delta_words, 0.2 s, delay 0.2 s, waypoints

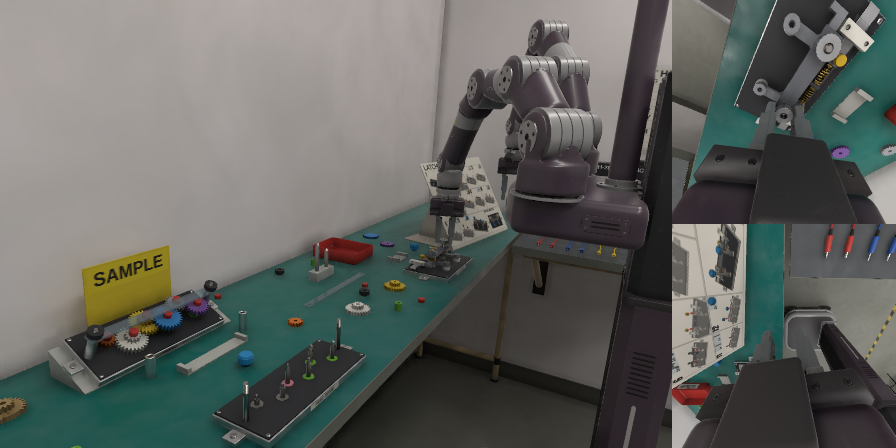R 575 274 1548, 0 100 0, 94 0 -34, 31. L 330 376 1371, 0 100 0, -98 0 19, 25. Base. Camera 450, 1 24 97, 100 -4 0

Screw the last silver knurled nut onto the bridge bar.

R near 1 tipaway 0 L down 6 tipaway 0 close 10 B500499500
